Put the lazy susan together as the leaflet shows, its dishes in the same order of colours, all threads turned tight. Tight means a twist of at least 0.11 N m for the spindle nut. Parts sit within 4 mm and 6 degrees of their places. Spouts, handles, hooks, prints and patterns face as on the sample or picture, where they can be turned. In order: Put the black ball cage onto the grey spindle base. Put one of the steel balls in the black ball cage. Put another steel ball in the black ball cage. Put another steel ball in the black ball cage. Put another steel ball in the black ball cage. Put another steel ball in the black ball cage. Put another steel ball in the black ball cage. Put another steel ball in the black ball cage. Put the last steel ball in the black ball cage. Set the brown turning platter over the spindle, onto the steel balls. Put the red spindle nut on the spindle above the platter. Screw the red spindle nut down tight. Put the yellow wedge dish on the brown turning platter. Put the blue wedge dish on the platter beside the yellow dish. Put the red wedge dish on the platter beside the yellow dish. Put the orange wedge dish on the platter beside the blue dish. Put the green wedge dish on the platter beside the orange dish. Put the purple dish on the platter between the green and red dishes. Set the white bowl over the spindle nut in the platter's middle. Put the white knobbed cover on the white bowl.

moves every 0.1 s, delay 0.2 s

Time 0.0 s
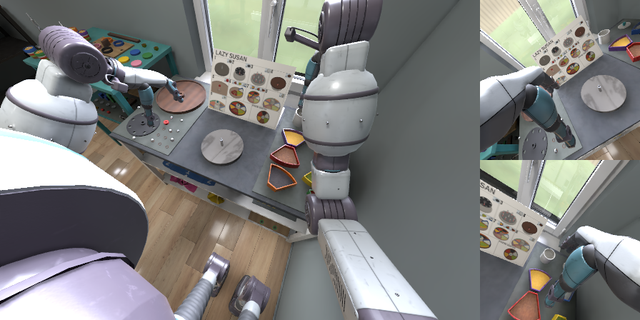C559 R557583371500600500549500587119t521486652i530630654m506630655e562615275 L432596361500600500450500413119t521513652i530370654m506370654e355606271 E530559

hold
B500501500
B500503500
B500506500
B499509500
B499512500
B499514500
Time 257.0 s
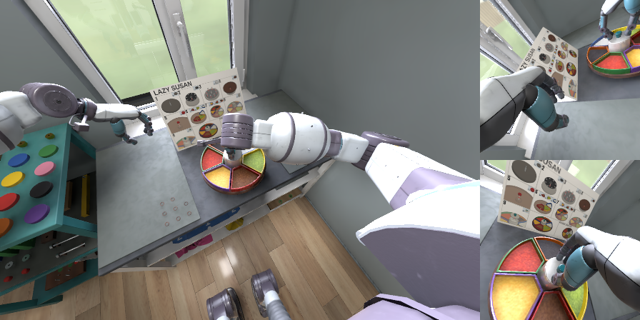C556 R489628349499600499492501600037t522529653i530586654m506587654e605597324 L401615357501600500441501420042t522473653i534411655m509410655e342534236 E478556

R500499500
hold
R500498500
R500495500
R500489500
R502478498
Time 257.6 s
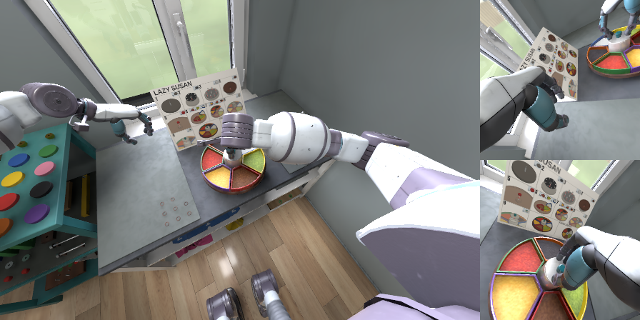C556 R489628349499600499492501600037t521529653i530586655m506587654e605597324 L401615357501600500441501420042t522473653i534411655m509410655e342534236 E478556

R504466493
R507461486e497488510
R511464479e500488508
R512474479e502489506
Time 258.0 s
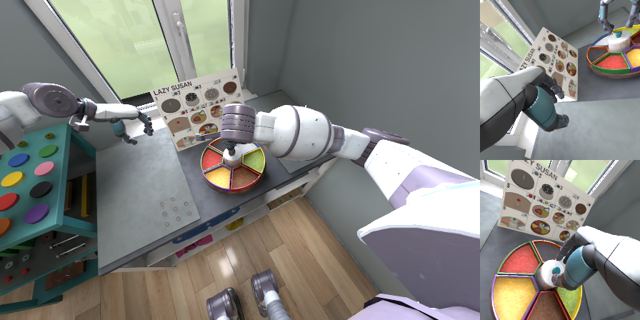C556 R490619348499600499492501600037t521529653i530586655m506587654e604595326 L401615357501600500441501420042t522473653i534411655m509410655e342534236 E478556

R509484485e503489506
R505491492e502488506
R503496497499500499500e502488506
R501498499e502491505
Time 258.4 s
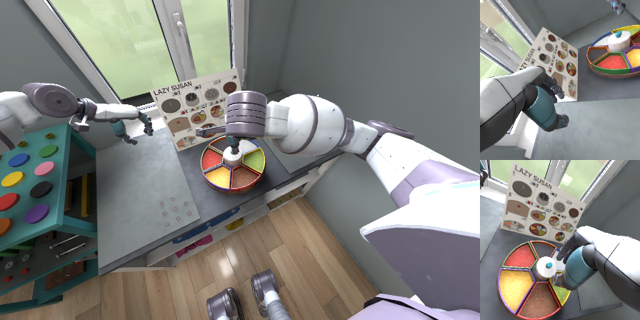C556 R494607340499600499492501600037t521529653i530586655m506587654e605591329 L401615357501600500441501420042t522473653i534411655m509410655e342534236 E478556

hold
hold
hold
hold
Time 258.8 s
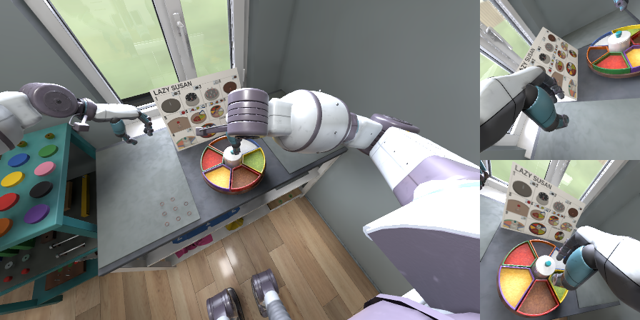C556 R495606339500600499492501600037t521529653i530586655m506587654e606587331 L402615357501600500441501420042t522473653i534411655m509410655e342534236 E478556

hold
hold
hold
hold
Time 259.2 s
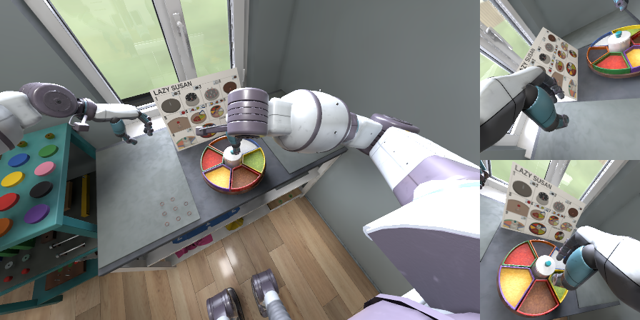C556 R495606339500600498492502600037t521529653i530586655m506587654e606587331 L401615357501600500441501420042t522473653i534411655m509410655e342534236 E478556

hold
hold
hold
hold
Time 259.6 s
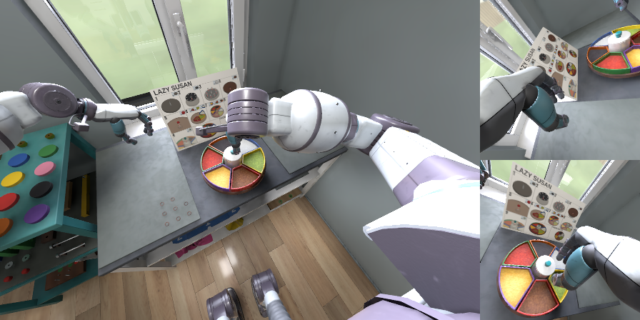C556 R495606339500600498492502600037t521529653i530586655m506587654e606587331 L401615357501600500441501420042t522473653i534411655m509410655e342534236 E478556

done
